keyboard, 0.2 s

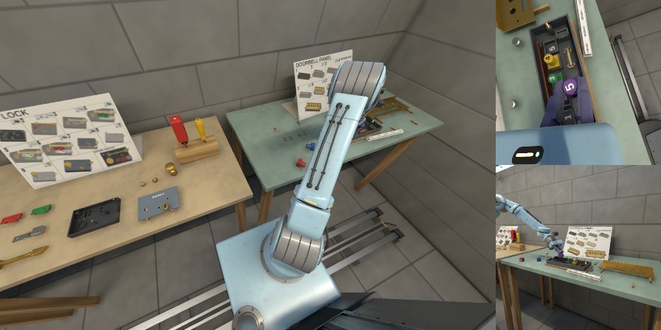R 544 507 639, 73 66 20, 27 0 -96, 19. Base. Camera 614, 0 79 61, 100 0 0

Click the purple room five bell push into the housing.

> d33 w31 e3 x9
